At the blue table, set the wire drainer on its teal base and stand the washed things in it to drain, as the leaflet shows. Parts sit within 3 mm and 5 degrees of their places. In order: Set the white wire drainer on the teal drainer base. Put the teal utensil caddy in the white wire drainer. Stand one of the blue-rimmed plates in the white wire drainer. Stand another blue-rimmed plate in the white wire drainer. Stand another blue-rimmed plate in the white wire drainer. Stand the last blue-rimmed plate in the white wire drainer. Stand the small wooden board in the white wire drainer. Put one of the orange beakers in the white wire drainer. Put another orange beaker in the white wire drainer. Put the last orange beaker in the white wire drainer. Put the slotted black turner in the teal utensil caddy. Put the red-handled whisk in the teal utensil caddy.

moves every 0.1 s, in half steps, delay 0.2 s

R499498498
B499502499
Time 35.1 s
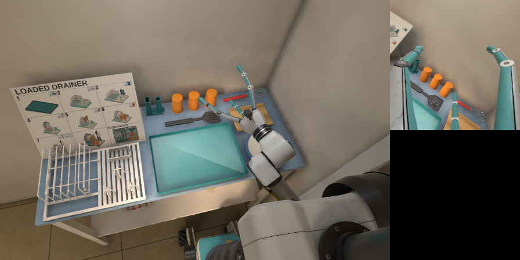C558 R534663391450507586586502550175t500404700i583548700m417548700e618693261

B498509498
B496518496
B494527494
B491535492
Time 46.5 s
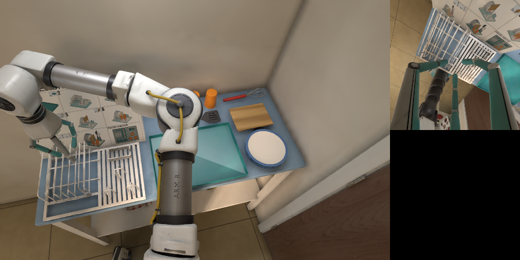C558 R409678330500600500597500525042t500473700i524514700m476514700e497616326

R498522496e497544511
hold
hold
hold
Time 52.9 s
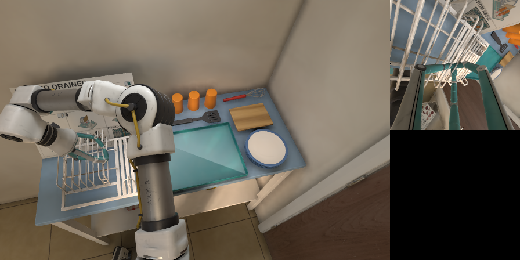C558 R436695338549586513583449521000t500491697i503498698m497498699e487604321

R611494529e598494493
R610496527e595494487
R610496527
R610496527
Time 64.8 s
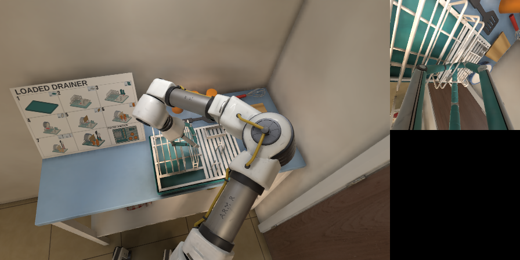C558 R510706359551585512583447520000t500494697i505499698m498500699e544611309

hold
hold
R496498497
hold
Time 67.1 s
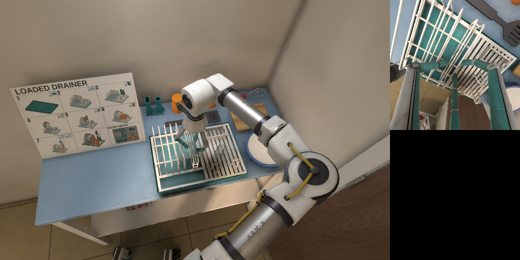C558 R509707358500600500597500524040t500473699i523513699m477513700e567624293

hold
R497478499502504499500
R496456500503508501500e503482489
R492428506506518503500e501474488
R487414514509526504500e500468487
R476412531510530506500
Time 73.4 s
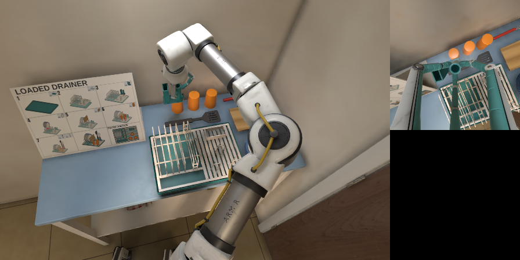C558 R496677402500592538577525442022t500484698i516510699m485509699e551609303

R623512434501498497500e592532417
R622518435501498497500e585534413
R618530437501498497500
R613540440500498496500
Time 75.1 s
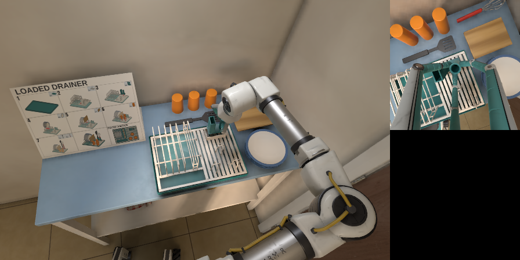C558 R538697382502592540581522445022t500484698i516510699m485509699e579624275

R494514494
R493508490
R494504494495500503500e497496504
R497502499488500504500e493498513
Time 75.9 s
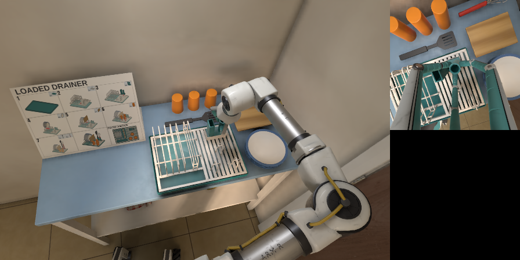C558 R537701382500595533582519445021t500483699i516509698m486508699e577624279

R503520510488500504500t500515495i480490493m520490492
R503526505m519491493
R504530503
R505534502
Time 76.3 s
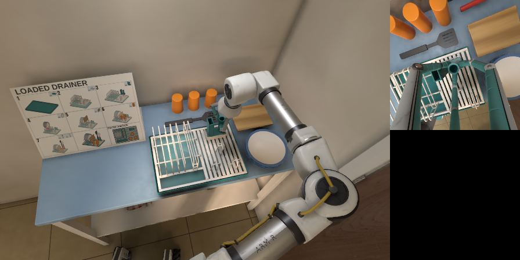C558 R537702384497597525581517444021t500482699i516507698m486507698e574625284

hold
Ri481493493
hold
Ri481494494m518489493
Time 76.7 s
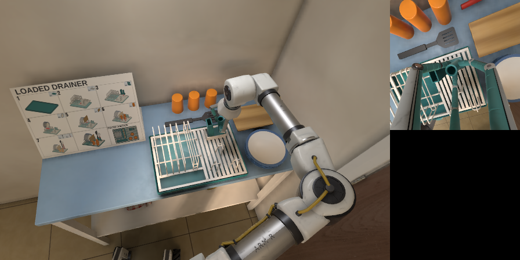C558 R537705384497597525581517444021t500482699i516506698m486508698e574626284

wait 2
R506508499t500517495i481495495m518489494
R506500499
R505492497
R503486496
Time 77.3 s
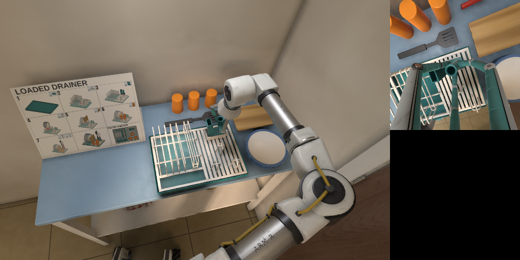C558 R537705384497597525581517444021t500482699i515507698m486507698e574626284

R499484489505502497500t500517494m517488493e508492485
R494482485512502496500e514494475
R491480480518500495500t500515495i480491493m518485492e520496465
R489482479520500494500e523500458
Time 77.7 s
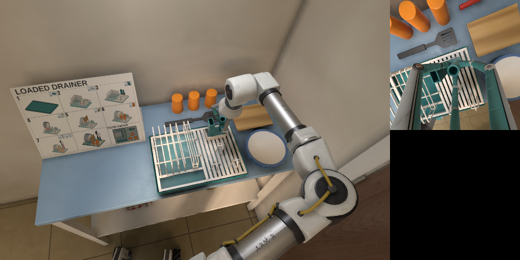C558 R538703383498596527581517444021t500484698i515509699m485509699e575624282

R493486483520502494500
R493488488518502495500
R499490494i484489493m521488492
R501490502
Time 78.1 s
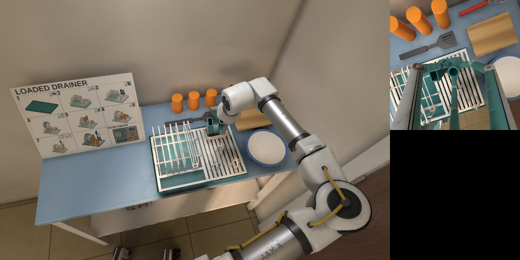C558 R537701382501593537581521446021t500484698i513510698m483507699e578624276

R502486504502500499500m522489491
R499480503
R499476498501502502500
R498478496502506504500
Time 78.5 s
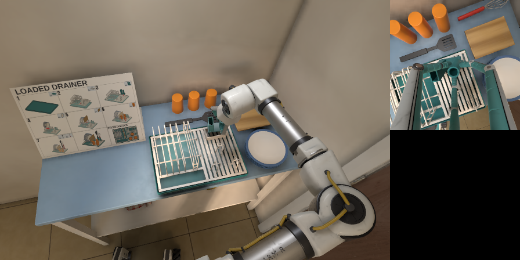C558 R538699382502592540582521446021t500484698i513510698m484508699e579624276

Ri484488493m522489491
hold
hold
hold
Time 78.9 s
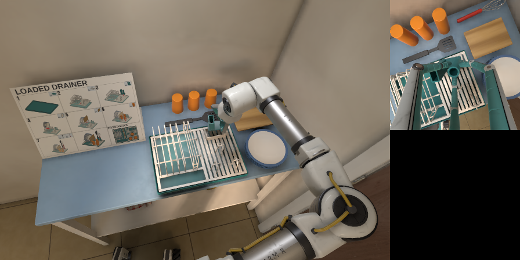C558 R538697382502592540580523444021t500484698i514509699m484508699e579624275

R498496501489500501500
R500494504479500502500
R499494507472500503500
R498496508471500504500
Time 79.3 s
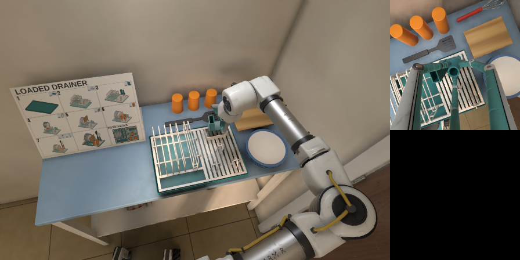C558 R538697382501593536580521443021t500484698i514509699m485508699e578623277

R499496507471500504500
R499494507472500506500
R497496504480500504500
hold
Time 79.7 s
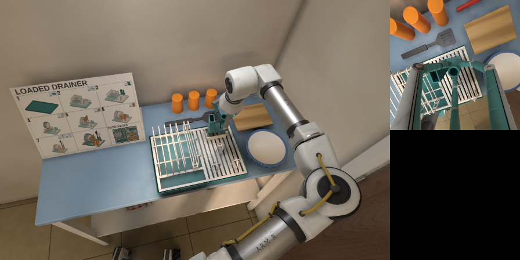C558 R538697383499598519579513440021t500484698i514509699m485508699e572621286

hold
hold
hold
hold
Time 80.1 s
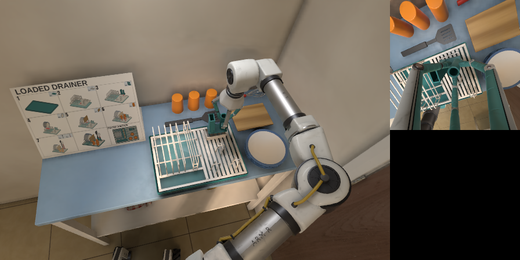C558 R538697383497599514579511440021t500484698i514509699m485508699e570621288

R499496498
R498496496502498499500
R499492494511494499500
R497488490520486499500
R497482486526482497500
R497482486526480497500e536512444
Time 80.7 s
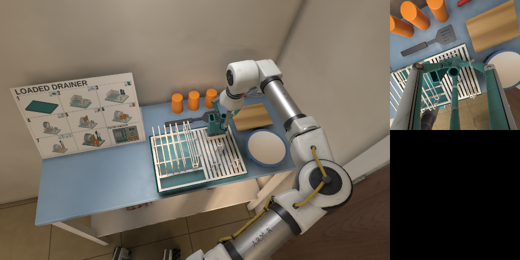C558 R538696383498598519581513443021t500484698i514509699m485508699e572622286

R494486489520486499500e523506463
hold
R496494497
hold
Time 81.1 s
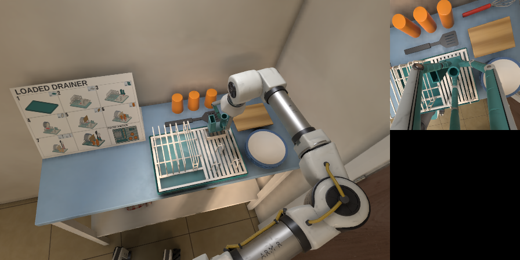C558 R538694382496595530586519452021t500484698i514509699m485508699e577622278

hold
R499498498501500502500
R499502498502500504500
R499510498
R498514496
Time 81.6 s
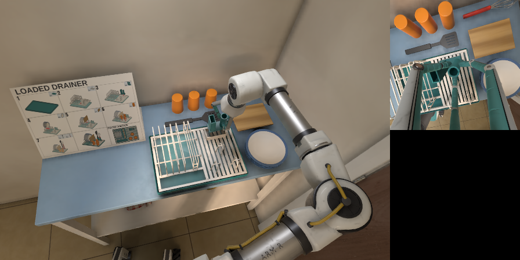C558 R538694382496595531586520452021t500484698i514509699m485508699e577623278

R496514493
R494508492
R494504494494500501500
R496502502488500504500
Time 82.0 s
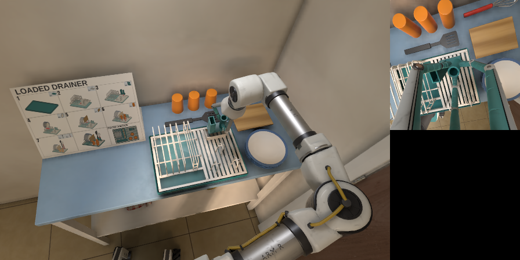C558 R538697382495595531586520452021t500484698i514509699m485508699e578624277

R498504510484500504500
R501506515480500506500t499514496m521487491
R502508517480498506500
R504510516485500506500
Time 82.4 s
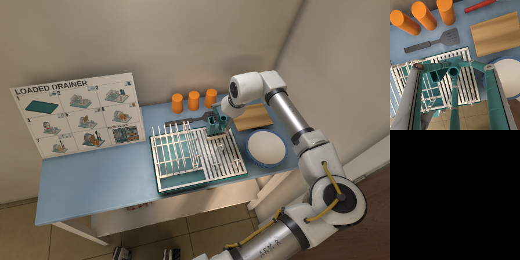C558 R538698382493597523585518451021t500484698i514509699m485508699e575624282

R502516512490500503500
R501518506
R498520501
R497516499
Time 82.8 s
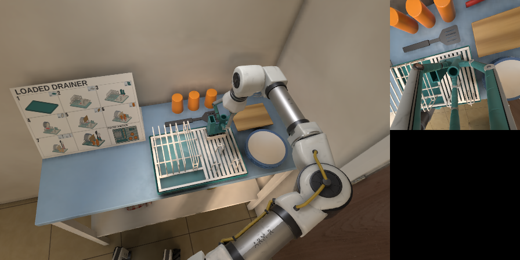C558 R538701384490598516585517450021t500483699i514509698m485508699e572625287

R497510499
hold
hold
R499498498
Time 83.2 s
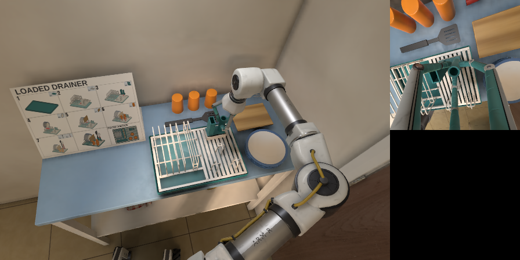C558 R538704385490598516585517450021t500484699i514509699m485508699e572626288

R498494496
R496492493504500498500
R495490491505500497500
R495490491505500497500
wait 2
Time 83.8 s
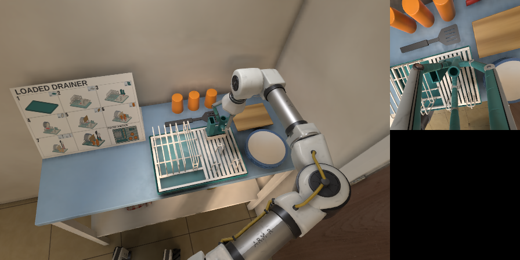C558 R538703384491598518585517450021t500484699i514509699m485508699e573625286

hold
hold
hold
hold
R497496495
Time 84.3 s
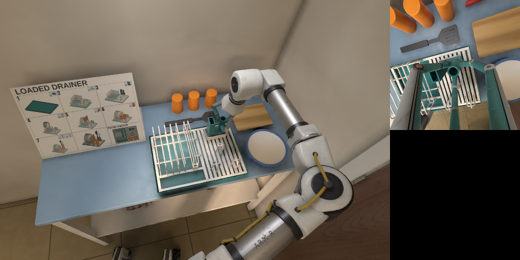C558 R538703384491598519585517450021t500483699i514509698m485508699e573625286

R496496493
R496498493
R495500496498500501500
R498504501495500503500
R500508504493500504500t499515495i484489493m522488491
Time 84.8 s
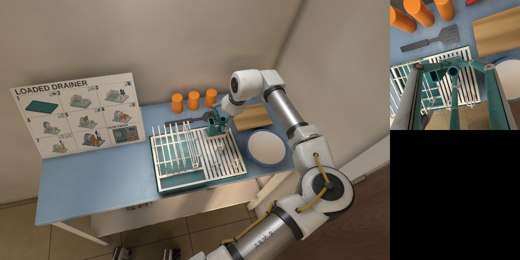C558 R538703383491598518585517450021t500483699i514509698m485508699e573625286

R501514506491500505500
R503518505492500506500
R502522504494498506500
R501520502495498503500
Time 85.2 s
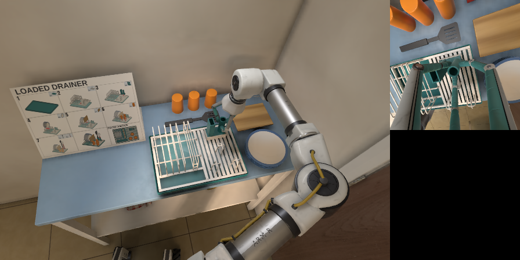C558 R538705384489598514585517449021t500483699i515508699m485508699e572627288

R500518500
R497510499
hold
R498500496
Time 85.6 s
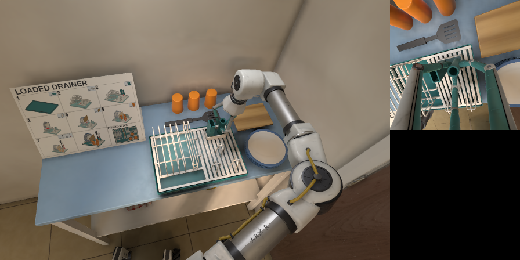C558 R538709385487599511585517450021t500483699i515508699m485508699e571628290

hold
hold
hold
hold
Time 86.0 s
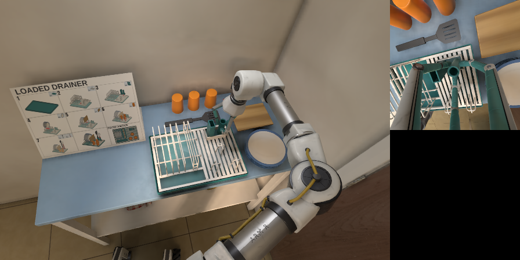C558 R538709385487599511585517450021t500483699i515508699m485508699e571629290

R496496497t499511497i487492496m516490494
Rt500504499i496497499m506497498
Rt500499500i501500500m499500500
Rt500499500i501500500m499501500
Rt500498500i501501500m499501500
Rt500498500i502501500m498501500
Rt500494500i505503500m495503500
Rt500494500i505503500m495503500
Rm496503500
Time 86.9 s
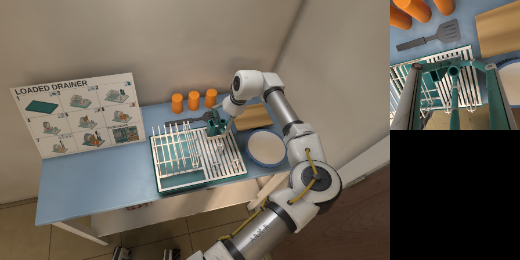C558 R538709385487599511585517450030t500479699i519511699m482510699e571629290

Rt500498500
Rm499501500
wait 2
R498476496501508502500e500488496
R501452497503514501500
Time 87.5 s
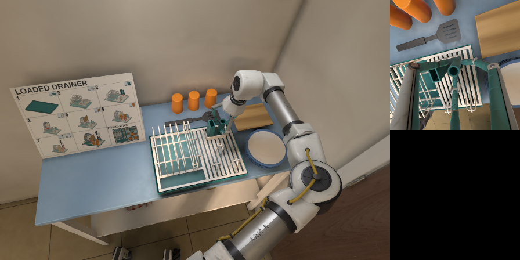C558 R538709385487599511585517450039t500474699i523513699m477513699e571629290

R511426499505526502500
R524416498505536502500t500502500i498499500m502499500
R547426502505544504500t500507500i493496500m507496500
R569446506505548504500t500501500i499500500m501499500
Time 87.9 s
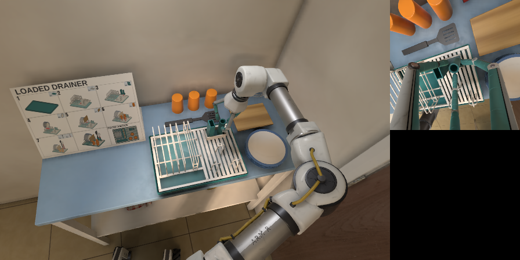C558 R540700385488598515578519440039t500474699i522512699m478513699e572624287

R597472512507554505500t500505499i493496498m507496498
R619492514509560504500t500501500i499499500m501499500
R630510514510566506500t500503501i497498501m503498501
R633524515510568506500t500502501i498499501m502499501e516520483
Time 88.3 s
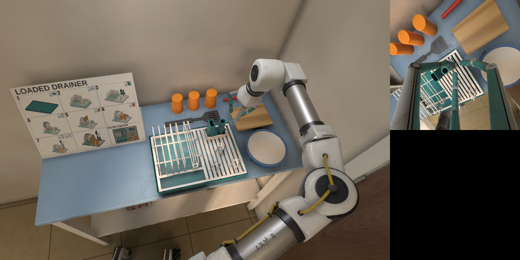C558 R555694387490597522556523420025t500480699i516509698m484509698e575624283

R631536516510568506500t500504500m503498500e510518490
R625544517509568504500t500505498i494497498m506497498e505520497
R610554514509562504500t500510496i487493495m513493495
R587562510508556502500t500501500i498499500m502499500
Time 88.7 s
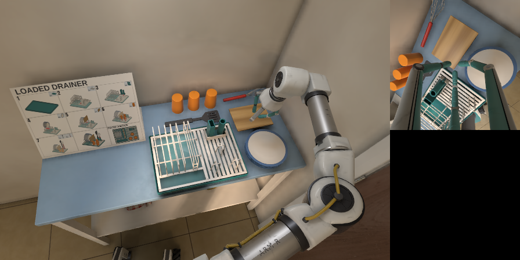C558 R578699391496596529520529406018t500484699i513508699m487508699e577627280

R557564506508544502500t500504500i496498499m504497499
R530560502505532502500t500495502i505503502m495503502
R513540500504520500500t500497502i505503502m495503502
R502520499
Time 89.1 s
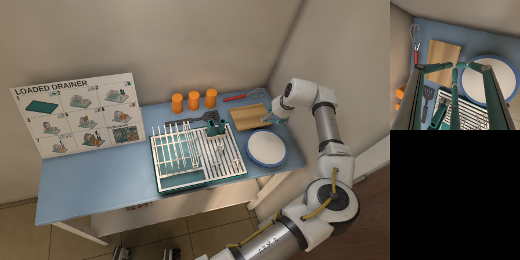C558 R590710393503594533492533406007t500488698i508504697m493504697e578631280

hold
R495498496500500500500
hold
hold
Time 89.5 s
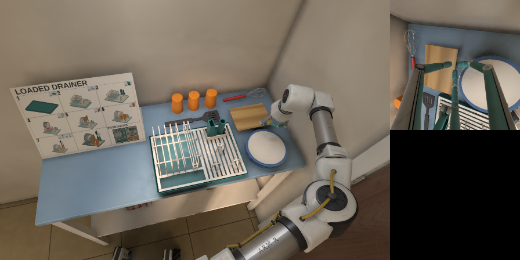C558 R591713394504594534488534407018t500484700i513507699m487507699e578632280

hold
R496510500
R495526503502500499500
R495534503
R496530500
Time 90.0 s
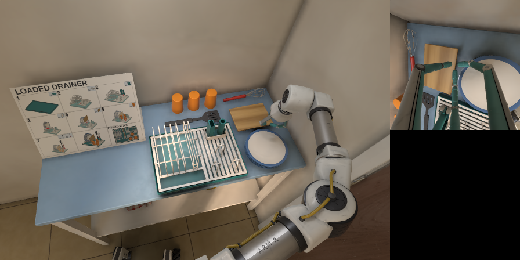C558 R591715394504594534489534407018t500484700i513507699m487507699e578633281

R495516491
R494506480
R493500474
R494496472e513514477
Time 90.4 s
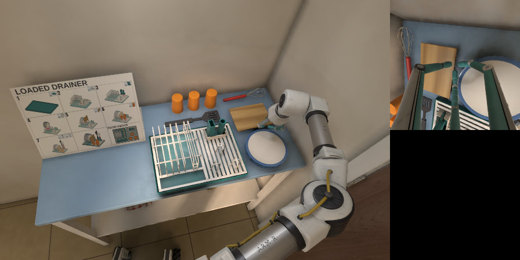C558 R591719393505594534488534407018t500484700i513507699m487507699e578635280

R495498473
R495498473
R493500474
R495498473
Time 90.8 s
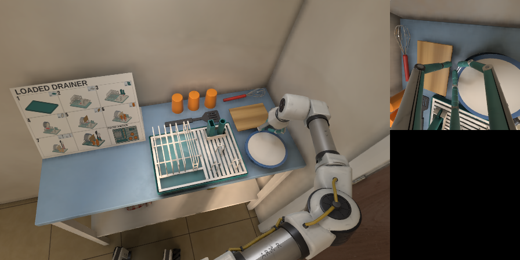C558 R590719389505594534489535407017t500484700i513507699m487507699e581636276

R493500474m499501500
R496498475
R496494484
R496486493
